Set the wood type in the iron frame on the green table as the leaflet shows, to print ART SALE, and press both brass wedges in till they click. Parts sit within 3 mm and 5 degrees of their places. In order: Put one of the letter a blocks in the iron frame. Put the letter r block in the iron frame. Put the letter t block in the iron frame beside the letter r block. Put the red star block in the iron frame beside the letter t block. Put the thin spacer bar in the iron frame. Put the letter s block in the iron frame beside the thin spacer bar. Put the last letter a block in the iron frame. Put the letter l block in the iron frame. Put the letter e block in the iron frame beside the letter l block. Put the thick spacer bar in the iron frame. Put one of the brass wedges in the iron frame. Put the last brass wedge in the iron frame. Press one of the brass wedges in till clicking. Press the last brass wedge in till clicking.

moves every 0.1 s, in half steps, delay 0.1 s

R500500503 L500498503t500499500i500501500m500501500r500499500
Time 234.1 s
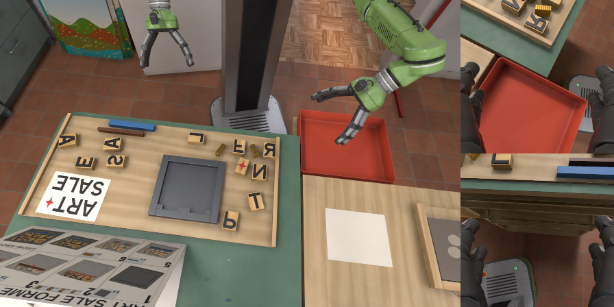C562 R454657417506579439400507500126t518426647i518574647m482574647r482426647e525616469 L575657365437576485468492594126t518574647i518426647m482426647r482574647e596606450

R493498495500504500500t500506500i500494500m500494500r500506500 Lt500494500i500506500m500506500r500494500
R483496486500510500500t500512500i500489500m500489500r500511500 Lt500488500i500512500m500512500r500488500
R461492467501520502500t500511500i500489500m500489500r500511500 Lt500489500i500511500m500511500r500489500
R440488448501532502500t500509499i500490499m500490499r500510499 Lt500491500i500511500m500511500r500489500
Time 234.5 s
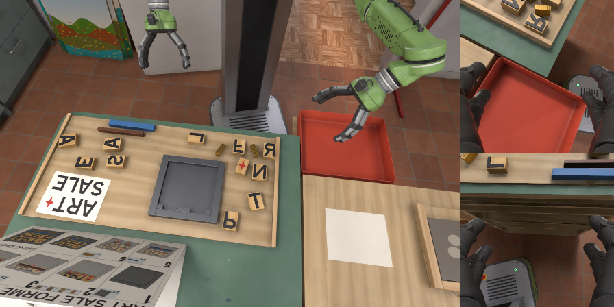C562 R451657414503579439400507504114t518435647i518565647m482565647r482435647e524616470 L575657365437576485468492594113t518565647i518435647m482435647r482565647e596606450

R422484430504542502500t500506500i500489500m500489500r500511500 Lt500494500i500511500m500511500r500489500
R410484422504550502500t500505500i500489500m500489500r500511500 Lt500495500i500511500m500511500r500489500
R406486417503552503500t500505500i500488500m500488500r500512500 Lt500495500i500511500m500511500r500489500
R405490416503554503500t500507500i500489500m500489500r500511500 Lt500493500i500511500m500511500r500489500
